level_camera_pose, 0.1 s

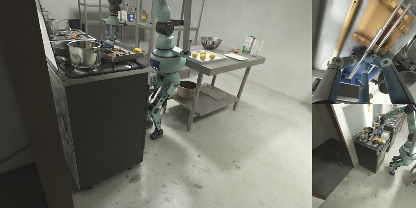R -280 291 1380, -8 99 -9, -71 -12 -69, 6, tips 0 -16 146, 7 5 145, -5 5 146. Base. Camera 1314, 5 49 87, 100 -10 0
R430573595492599491429488431006t500500500i500500500m500500500 B500500500

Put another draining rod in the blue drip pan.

R424573601503600503428504431000t500509496i493495496m508493495
